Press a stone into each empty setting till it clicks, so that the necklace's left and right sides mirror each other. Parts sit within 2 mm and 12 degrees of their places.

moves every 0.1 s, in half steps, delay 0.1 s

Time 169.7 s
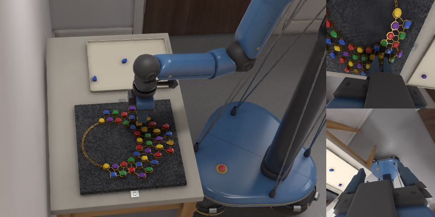C552 R517817636500600500544500590094e594782637 L510840502500600500485500599014e582795534

L500518500
L500516500
L503516500
L500520500
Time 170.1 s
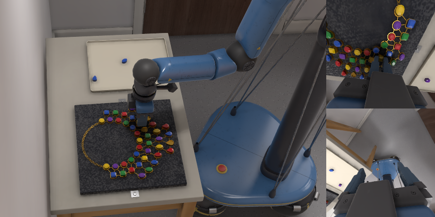C552 R517817636500600500544500590094e594782637 L510843502500600500485500599014e582795534

L501528501
L501530501
hold
L501526501501500496500
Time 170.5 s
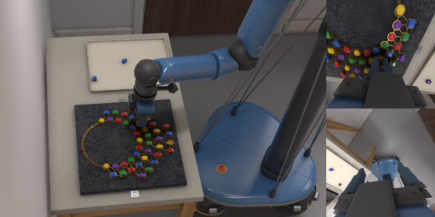C552 R518817636500600500544500590094e594782637 L510844502498600500485500599014e582795534

hold
L503522500
L503510500
L501500501500500497510
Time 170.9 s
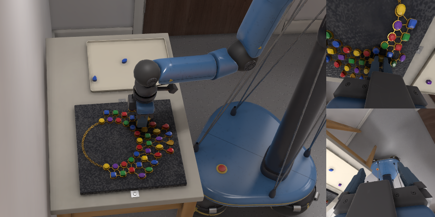C552 R518817636500600500544500590094e594782637 L510844502499600500485500599014e582796534

L501498501500500497505
L501498501501500499500
hold
hold
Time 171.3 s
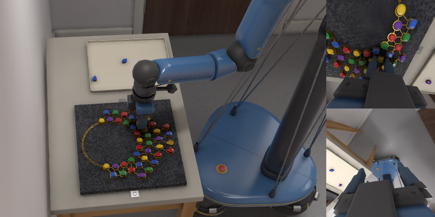C552 R517817636500600500544500590094e593782637 L510844502500600500485500599019e582796534

hold
L500498500
L499490499
L499480501
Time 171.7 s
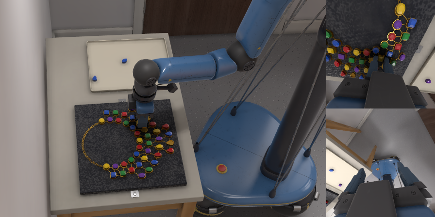C552 R517817636500600500544500590094e594782637 L510843502500600500485500599019e582795534

L498478517500496500500
L494480538500490500500
L487484561500484500500
L482486578500480500500
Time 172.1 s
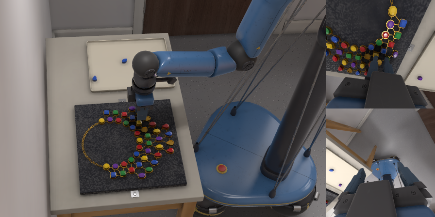C552 R517817636500600500544500590094e594782637 L508839510500600500478500598019e582796536

L479492590500476500500
L479496593500476500500
L481500594500476500500
L479500593501476501500
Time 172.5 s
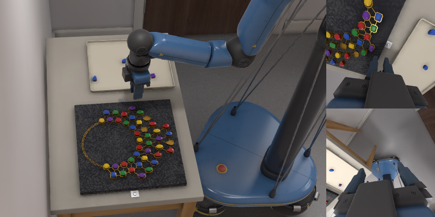C552 R517817636500600500544500590094e594782637 L504838530500600499461501592019e582796539

L479500593503476500500
L479500593503476500500
L478502594501476501500
L479508593501476501500
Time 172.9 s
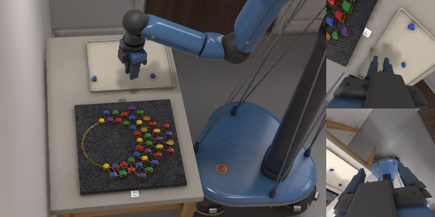C552 R517817636500600500544500590094e594782637 L499838551500600500444500583019e577795543

L480512586500476500500
L482516578500478500500
L485514560501484501500
L493510537503490500500
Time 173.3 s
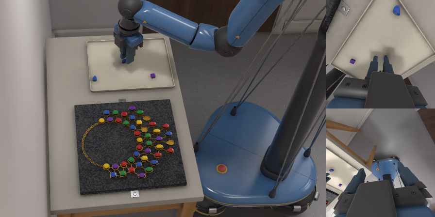C552 R517817636500600500544500590094e594782637 L496841568500600499432501573019e572793547

L496506519
hold
L500502500
hold
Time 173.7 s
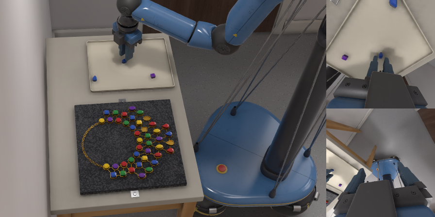C552 R517817636500600500544500590094e594782637 L495842570500600500431500572019e571793548

hold
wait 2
L501506499
L501514499
L500518500
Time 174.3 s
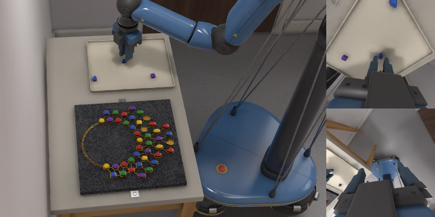C552 R517817636500600500544500590094e594782637 L495843570500600500431500572019e571793548

L500516500
L500510500
hold
hold
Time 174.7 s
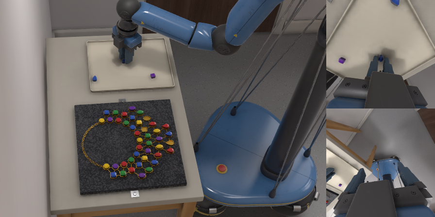C552 R517817636500600500544500590094e594782637 L495846570500600500431500572019e571793548

L500500500500500500481
hold
hold
hold
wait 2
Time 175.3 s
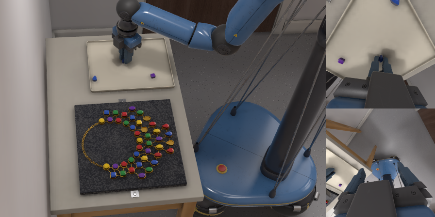C552 R517817636500600500544500590094e594782637 L495847570500600500431500572013e571793548

hold
hold
L501486499
L503472497
L507464484500504500500
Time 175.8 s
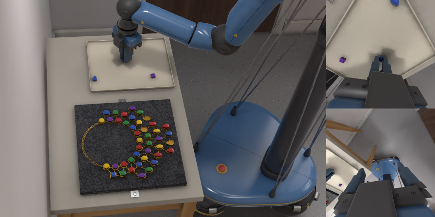C552 R517817636500600500544500590094e594782637 L495845570500600500431500572012e571793548

L513464466500510500500
L519468444500516500500
L524476427500520500500
L528486417499522499500
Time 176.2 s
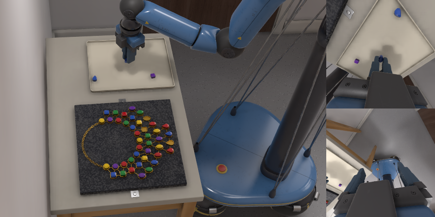C552 R517817636500600500544500590094e594782637 L499837559500600501439499579012e576794544

L529492413499524499500
L529496413497524500500
L529500415499524501500
L529500415500524500500
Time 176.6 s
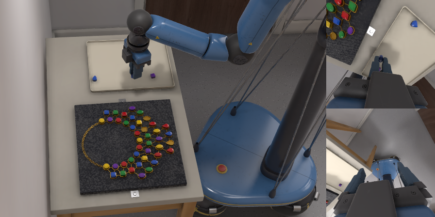C552 R517817636500600500544500590094e594782637 L505836539500600500455499589012e583796540

L528500414499524499500
L528502414499524499500
L528504414499524499500
L527506418497524500500
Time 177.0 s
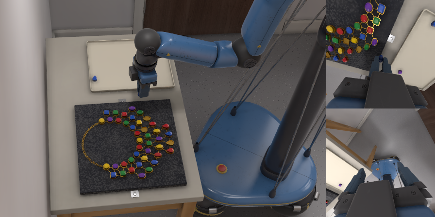C552 R517817636500600500544500590094e594782637 L511836523500600501470499595012e586796539

L524508427499522501500
L519506447500516500500
L513504466499510499500
L505504483
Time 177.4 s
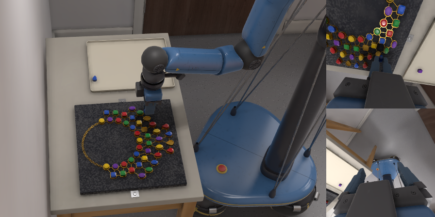C552 R517817636500600500544500590094e594782637 L516838508500600500485500599012e588796537

L501504496
L500502500
hold
hold
hold
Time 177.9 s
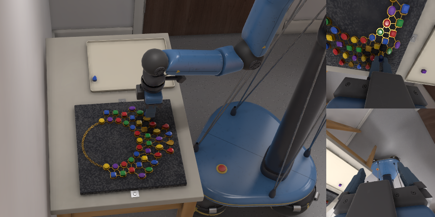C552 R517817636500600500544500590094e594782637 L516838507500600500485500599012e588796537

hold
L500510500
L500520500
L500522500
L500518500
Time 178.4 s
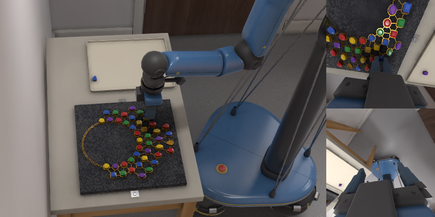C552 R517817636500600500544500590094e594782637 L516842507500600500485500599012e588796537

L500516500
L500516500
L500520500
L501528501
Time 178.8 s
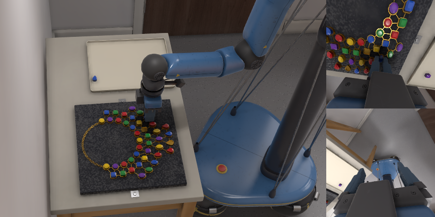C552 R518817636500600500544500590094e594782637 L516844507500600500485500599012e589796537

L500530500
hold
hold
hold
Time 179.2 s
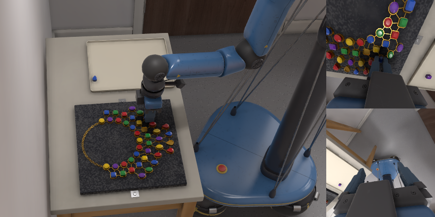C552 R518817636500600500544500590094e594782637 L516844507499600500485500599012e589796537

L500510500
L501500501501500499510
L501498501501500499505
hold
hold
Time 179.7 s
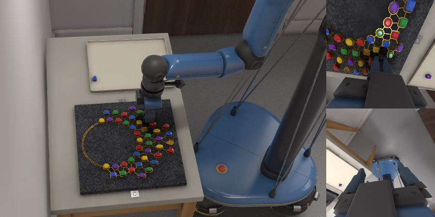C552 R517817635500600500544500590094e593782637 L515844507500600501485499599020e589797537

L500496497
L500486497
L500480500500502500500
L501478517500506500500
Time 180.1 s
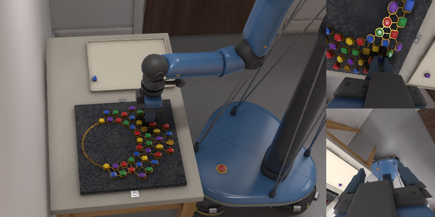C552 R517817636500600500544500590094e594782637 L516842507500600500485500599017e589796537

L500480538500512500506
L504484564500520500500
L506488579500528500500
L506492588500532500500
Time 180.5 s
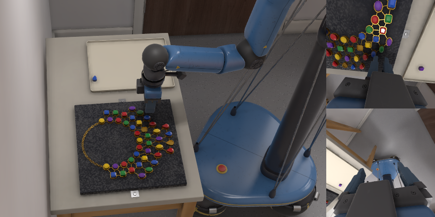C552 R517817636500600500544500590094e594782637 L516839518500600500497500600018e592797539

L505496592500532500500
L505504592501530499500
L503508590501530499500
L505514586501530501500
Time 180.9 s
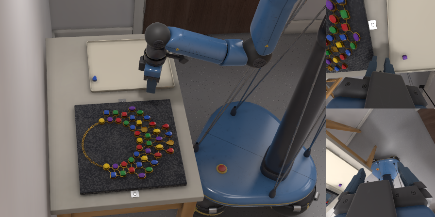C552 R517817636500600500544500590094e594782637 L517838538500600499521501598023e595797540

L506516579501528501500
L504514558501520499500
L500510538501514499500
L501508520
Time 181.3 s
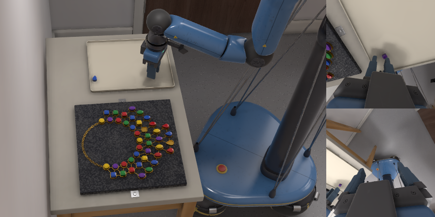C552 R517817636500600500544500590094e594782637 L518841553500600499538500592023e595797541

L500506506
hold
hold
hold
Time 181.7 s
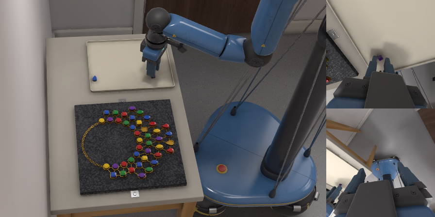C552 R517817636500600500544500590094e594782637 L518842554500600500540500592023e595797541

hold
hold
L500508500
L501516499
L501518499
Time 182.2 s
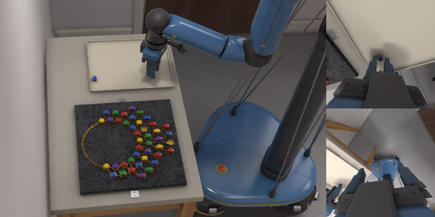C552 R517817636500600500544500590094e594782637 L518844554500600500540500592023e596797541

L500514500
L500508500
L500504500
L500502500
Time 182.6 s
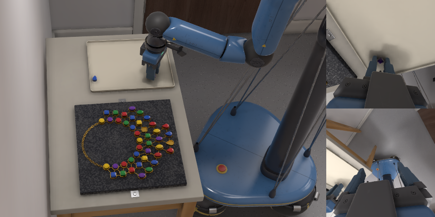C552 R517817636500600500544500590094e594782637 L518846554500600500540500592023e596797540

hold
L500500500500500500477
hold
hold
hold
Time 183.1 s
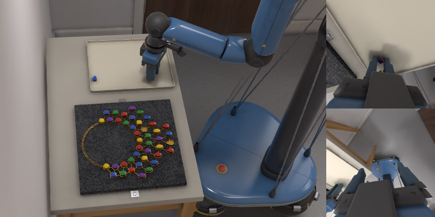C552 R517817636500600500544500590094e594782637 L518847554501600500540500592018e596797540

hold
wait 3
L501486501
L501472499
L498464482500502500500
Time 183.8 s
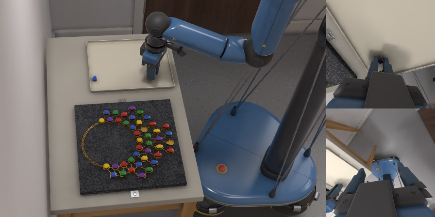C552 R517817636500600500544500590094e594782637 L518845554500600500540500592017e596797541

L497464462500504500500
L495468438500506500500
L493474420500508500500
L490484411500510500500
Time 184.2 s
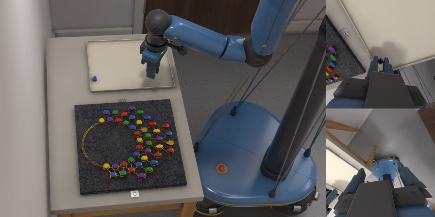C552 R517817636500600500544500590094e594782637 L517838546500600500542500591018e595797541

L490494408499512501500
L491498407497510500500
L492500405497510500500
L491502404499510499500
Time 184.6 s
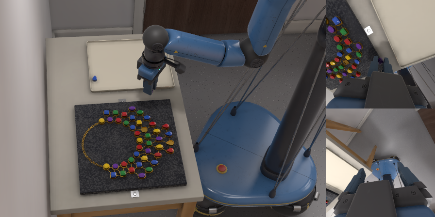C552 R517817636500600500544500590094e594782637 L515836524500600501550500587017e590797539

L490504406499510499500
L490506411499510501500
L493508420499510501500
L495506441
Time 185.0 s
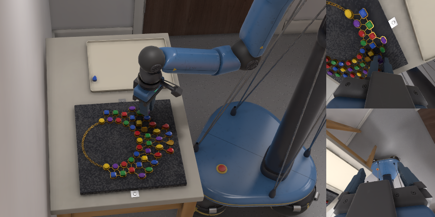C552 R517817636500600500544500590094e594782637 L513837504500600501557500582017e584796534

L496504461499504499500
L498504482
L498504496
L500502500
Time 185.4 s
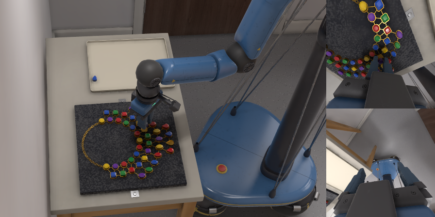C552 R517817636500600500544500590094e594782637 L512838496500600500559500581017e581795532

hold
hold
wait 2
L500510500
L500520500
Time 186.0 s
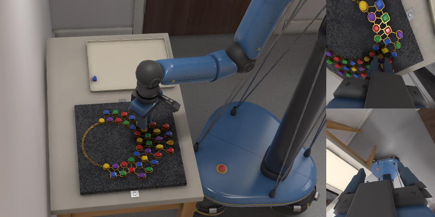C552 R517817636500600500544500590094e594782637 L512839496500600500559500581017e581795533

L501522501
L500518500
L500516500
L500516500
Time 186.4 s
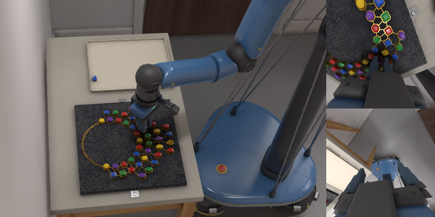C552 R517817636500600500544500590094e594782637 L512843496500600500559500581017e582795533

L500520500
L501528499
L501528499
hold
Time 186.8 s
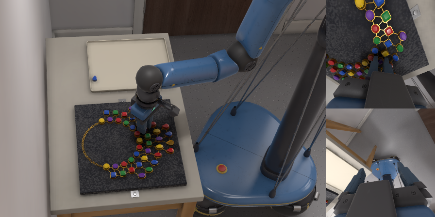C552 R518817636500600500544500590094e594782637 L512844496499600499559501581017e582795533

hold
hold
L501512501
L501500501500500500510
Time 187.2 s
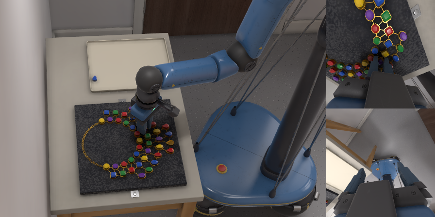C552 R518817636500600500544500590094e594782637 L512844496500600500559500581017e582795533

L501498501501500499503
hold
hold
hold
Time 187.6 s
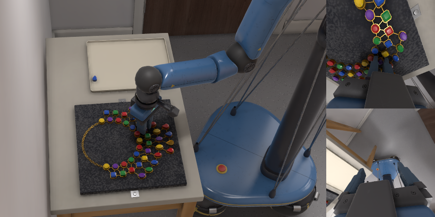C552 R517817635500600500544500590094e593782637 L512844496501600500559500581020e582795533

hold
hold
hold
L500498500
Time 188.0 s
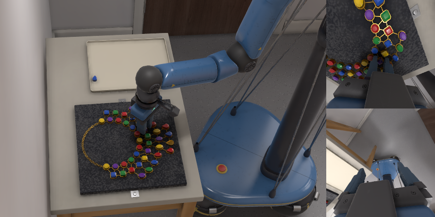C552 R517817636500600500544500590094e594782637 L512844496500600500559500581020e582795533

hold
hold
hold
L500490500
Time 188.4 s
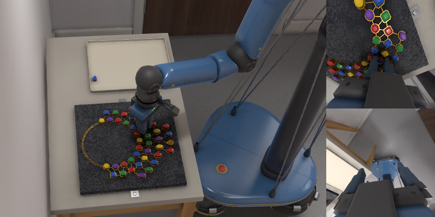C552 R517817636500600500544500590094e594782637 L512844497500600500559500581020e582795533

L499480501500502500500
L489478512500508500500
L477480528500514500500
L462484547500524500500
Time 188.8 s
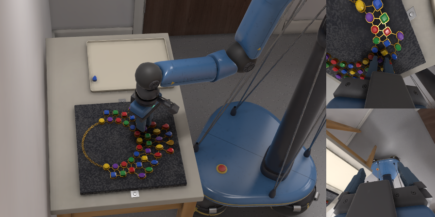C552 R517817636500600500544500590094e594782637 L510840498500600500562500578020e580795533

L453488560500532500500
L446492567500534500500
L442496569500536500500
L442498569501536501500
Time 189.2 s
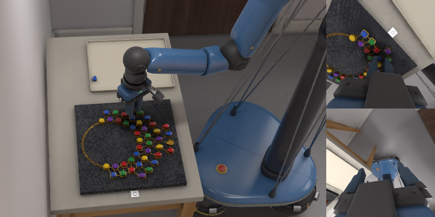C552 R517817636500600500544500590094e594782637 L500838512501600500579500561020e573794534

L443498567501536501500
L444500569501536501500
L443500570500536500500
L443502570500536500500
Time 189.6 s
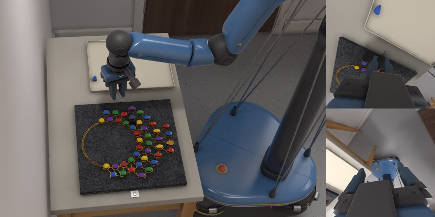C552 R517817636500600500544500590094e594782637 L487838527500600500593500537020e564791537

L443506567501536501500
L446512564501534501500
L451514558500530500500
L465510544500524500500
